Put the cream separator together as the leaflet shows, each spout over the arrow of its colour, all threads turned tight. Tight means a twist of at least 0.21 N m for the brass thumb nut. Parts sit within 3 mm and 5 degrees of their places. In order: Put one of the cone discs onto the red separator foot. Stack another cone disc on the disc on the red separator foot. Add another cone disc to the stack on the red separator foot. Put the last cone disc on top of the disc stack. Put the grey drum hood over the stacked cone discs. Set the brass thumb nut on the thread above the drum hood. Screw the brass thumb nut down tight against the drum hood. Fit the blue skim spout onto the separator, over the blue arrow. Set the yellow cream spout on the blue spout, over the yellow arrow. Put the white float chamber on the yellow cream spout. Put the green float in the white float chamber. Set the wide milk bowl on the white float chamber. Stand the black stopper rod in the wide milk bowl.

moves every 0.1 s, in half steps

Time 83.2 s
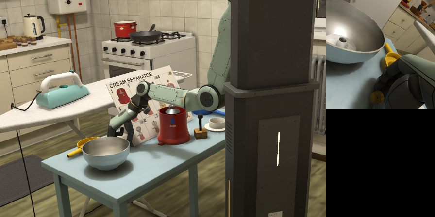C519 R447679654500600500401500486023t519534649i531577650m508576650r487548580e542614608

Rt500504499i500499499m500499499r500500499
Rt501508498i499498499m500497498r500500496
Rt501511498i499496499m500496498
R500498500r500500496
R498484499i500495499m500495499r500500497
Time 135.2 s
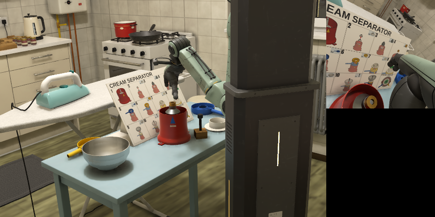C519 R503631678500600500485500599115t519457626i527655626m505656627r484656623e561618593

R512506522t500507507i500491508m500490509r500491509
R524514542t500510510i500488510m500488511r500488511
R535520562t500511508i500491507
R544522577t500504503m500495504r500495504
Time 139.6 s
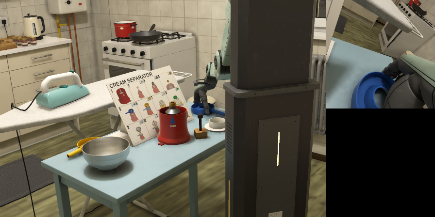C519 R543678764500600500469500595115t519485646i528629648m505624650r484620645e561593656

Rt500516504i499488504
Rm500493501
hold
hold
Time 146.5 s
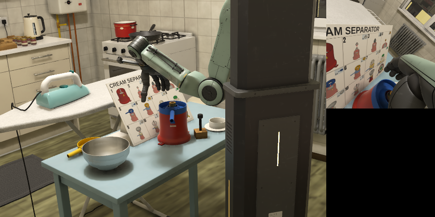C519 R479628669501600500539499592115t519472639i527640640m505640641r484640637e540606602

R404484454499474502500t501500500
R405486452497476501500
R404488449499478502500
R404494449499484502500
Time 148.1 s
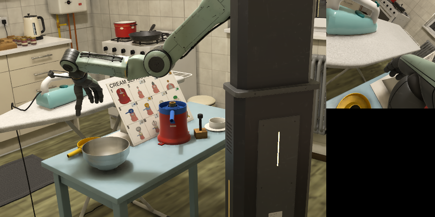C519 R413636657501600500521500598115t520473639i527640640m505640641r484640637e494579606

hold
hold
R501502503
R502512501e502514501
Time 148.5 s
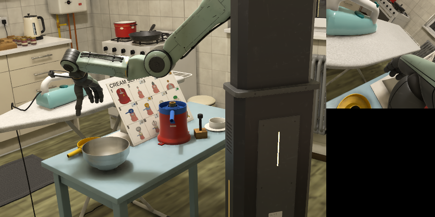C519 R413636658500600500521500598115t520473639i527640640m505640641r484640637e494579606

R502526501e502530501
R500540500e500540500
R500550500e500542500
R500552500e500542500
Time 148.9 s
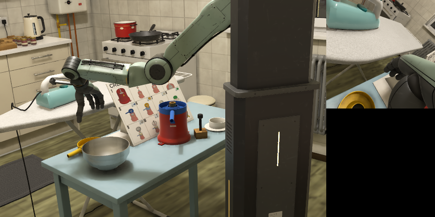C519 R413643658500600500521500598115t520473639i527640640m505640641r484640637e494587606

R500546500e500542500
R500538500e500542500
R500538500e502542501
R500542500e500542500
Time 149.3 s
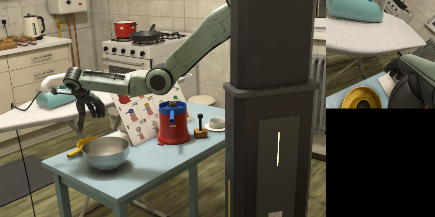C519 R413654658500600500521500598115t520473639i527640640m505640641r484640637e494596606

R500540500e500542500
R500534500e500542500
R500522500e500536500
hold
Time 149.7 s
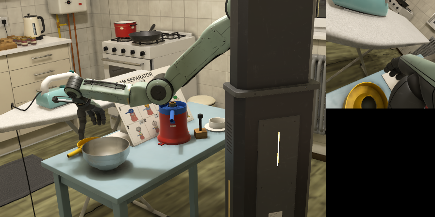C519 R413662658500600500521500598115t520473639i527640640m505640641r484640637e494605606

hold
hold
hold
R502504501
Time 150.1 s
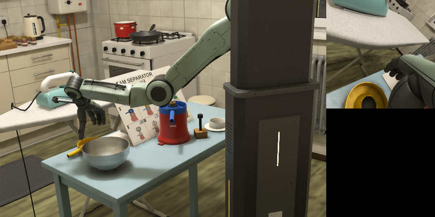C519 R413662658500600500521500598115t520473639i527640640m505640641r484640637e494605606

R502516501
R502532501
R500550500
R500562500t500502501i500497502m500499501r500497502
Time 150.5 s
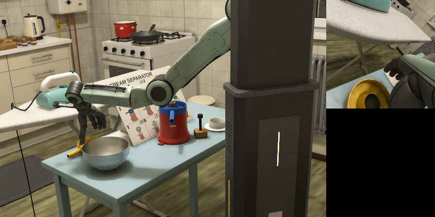C519 R413669658500600500521500598115t520473639i527640640m505640641r484640637e494605606

R501556498t500506503i500494504m500495504r500494504
R501542498r500494504
R500522500i500494503m500495503r500494504
Ri501495503m500495503r500496502
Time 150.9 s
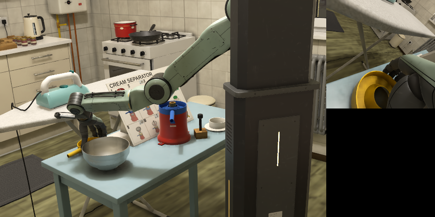C519 R413678657500600500521500598115t520478642i527633644m505635645r484634642e493604606

Rt500501501m500496503
Rt500501501i500498501
Rt500503502
Rt500502500i500498501m500498500r500497502
Rt500501501i500500501m500498501r500499501
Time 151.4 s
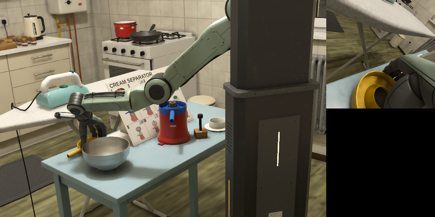C519 R413678658500600500521500598115t520481644i527629646m505630648r484631643e493604606

Rt500503502i500497502m500495502r500496502
Rt500507504i500493503m500492502r500493501
Rt500510504i500498500m500490501r500490501
Rt500500499i500499500m500494500r500493501
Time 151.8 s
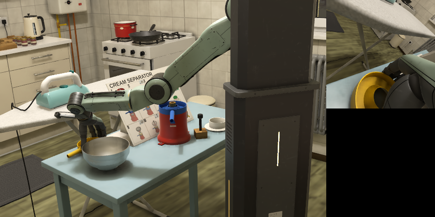C519 R413678658500600500521500598115t519481645i527628648m505624649r484623645e493604606

Rt500509503i500496502m500498501r500497500
Rt500514504i500493503m500496501
Rt500520505i500490503m500495501
hold
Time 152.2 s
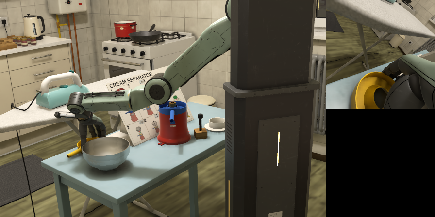C519 R413678657500600500521500598115t519484646i528628648m505625650r484619645e493604606

Rt500517504i499488504
Rm500493501
hold
hold
R501498498
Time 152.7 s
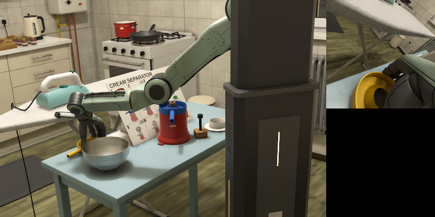C519 R413678658500600500521500598115t519483646i527629648m505624650r484620645e493604606

R501488498e502486501
R500476500e499470502
R500464500e499462502
R502454501e502464501
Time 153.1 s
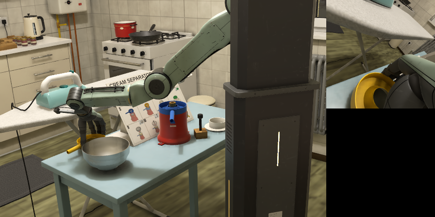C519 R413673657500600500521500598115t519483646i527627648m505624650r484620645e493599606

R500448500e504464500
R500454500e502462501
R500460500e500460500
R500462500e500460500
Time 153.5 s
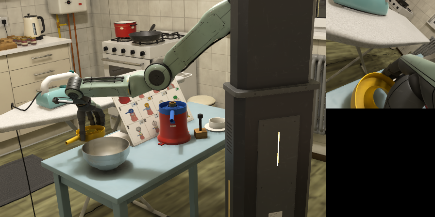C519 R413661657500600500521500598115t519483646i527627648m505624650r484620645e493591606

R500462500e500460500
R500460500e500460500
R500462500e500460500
R500460500e500460500
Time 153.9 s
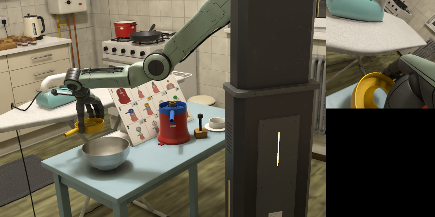C519 R413654657500600500521500598115t519483646i527627648m505624650r484620645e493582606

R500458500e502460501
R500460500e500460500
R502462501e500462500
R502462501e502462501
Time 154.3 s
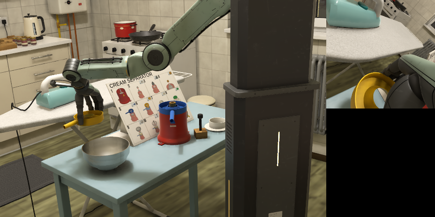C519 R413644657500600500521500598115t519483646i527627648m505624650r484620645e493573606

R500462500e500460500
R500460500e500460500
R500460500e500460500
R500462500e500460500
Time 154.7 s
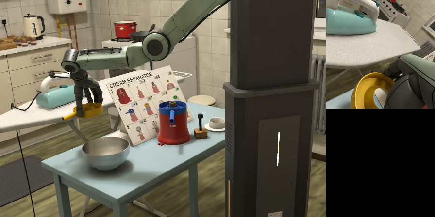C519 R413635657500600500521500598115t519483646i527627648m505624650r484620645e493564606

R500462500e500462500
R500464500e500462500
R500472500e497460501
R500484500e497472501
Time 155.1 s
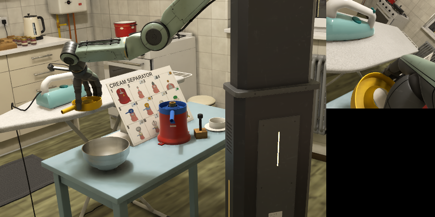C519 R413629657500600500521500598115t519483646i527627648m505624650r484620645e493555606

Re500490500
Ri499490503m502494501
hold
hold
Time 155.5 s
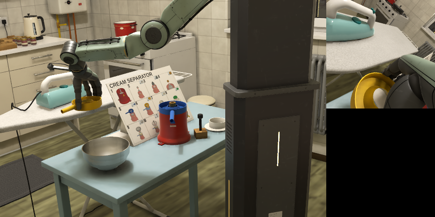C519 R413628657500600500521500598115t519483646i527627648m505624650r484620645e493554606

hold
R512498488500492500500
R525496476500486500500
R535494467500482500500
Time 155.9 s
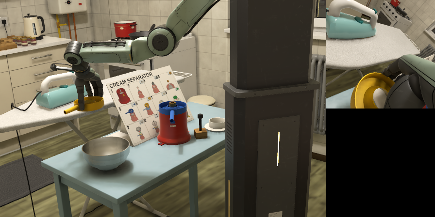C519 R416628654500600500514500599115t519483646i527627648m506624650r484620645e498560604

R538492461500478500500
R541494459500474500500t501518505m500495500
R545496458500470500500
R552496459498468499500
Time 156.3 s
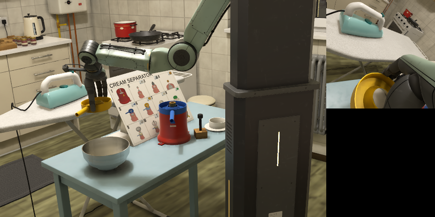C519 R426627645500600500493500600115t519482646i527627648m505624650r484620645e515573598

R555494462498464499500
R556492469500462500500
R556494475500464500500
R554496484498464499500
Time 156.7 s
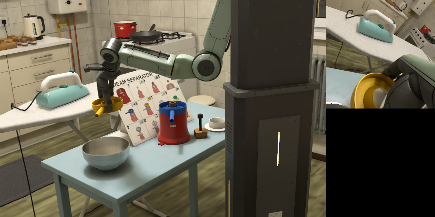C519 R439625638500600500464500593115t519482646i527627648m505624650r484620645e534581594

R552496489498464499500
R550496495500464500500
R548496498500464500500
R549498503500464500500
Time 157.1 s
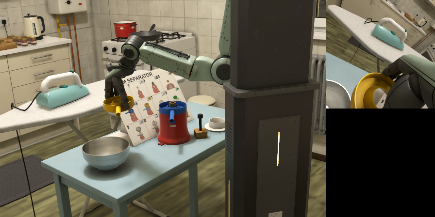C519 R450624637500600500439500580115t519482646i527627648m505624650r484620645e551585592

R547498507500464500500
R546498510498462499500
R542500513498462499500
R543500516500464500500
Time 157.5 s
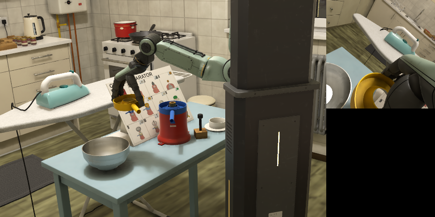C519 R460624640500600500419500558115t519482646i527627648m505624650r484620645e562586590

R542500519500464500500
R541500521500464500500
R538500522501464498500
R538500524501462498500
